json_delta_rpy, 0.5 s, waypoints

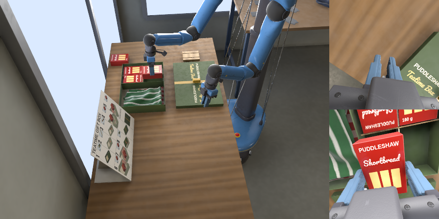R 598 -228 129, 0 -1 -100, -48 -88 1, 82. L 504 217 142, 21 0 -98, 0 -100 0, 16. Base. Camera 1255 1113 1397, -32 -58 -75, -85 52 -4

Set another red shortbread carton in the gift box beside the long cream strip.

{"right": {"position": {"x": 0.5, "y": -0.1, "z": -5.8}, "rotation": {"roll": 0.2, "pitch": -0.2, "yaw": 0.0}, "grip": 0.77}, "left": {"position": {"x": -0.4, "y": -0.8, "z": 0.4}}}
